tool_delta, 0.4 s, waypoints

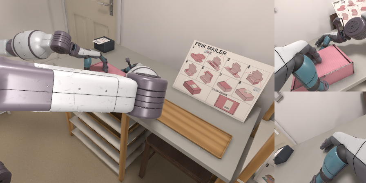R -9 605 1030, -59 48 66, 75 0 67, 112, tips 22 -8 153, 30 124 155, 5 124 155. L -170 556 886, 27 96 -2, -68 18 -71, 73, tips 22 -11 153, 30 -104 155, 6 -105 154. Base. Camera 641, 5 60 80, 100 -9 0

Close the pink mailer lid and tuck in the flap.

R500500500499500501501t500500500m500500500 L498501508500500500499t500500500i500500500m499505501 B500500500
